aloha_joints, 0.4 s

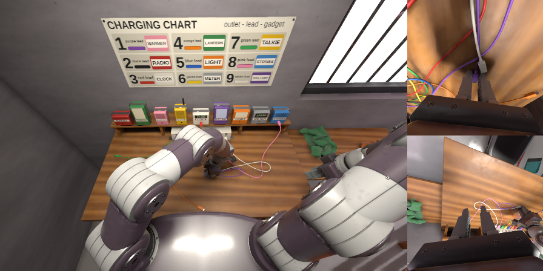R joints 56 14 18 115 29 40 -109, 296 -417 1027, 24 21 -95, -48 87 8, 26. L joints -40 39 50 59 -18 44 147, 387 -21 836, -2 29 -96, -100 -5 0, 18. Torso joints 752. Base. Head 0 52. Camera 17 -3 1621, 61 0 -79, 0 -100 0
[-0.692, 0.685, 0.879, 1.036, -0.312, 0.770, 2.564, 0.19, 0.986, 0.243, 0.307, 2.008, 0.514, 0.699, -1.896, 0.27, 0.752, 0.000, 0.000, 0.000, -0.002, 0.908]

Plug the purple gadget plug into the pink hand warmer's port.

[-0.701, 0.687, 0.877, 1.032, -0.310, 0.765, 2.572, 0.00, 0.986, 0.243, 0.307, 2.008, 0.514, 0.699, -1.896, 0.27, 0.752, 0.000, 0.000, 0.000, -0.002, 0.907]
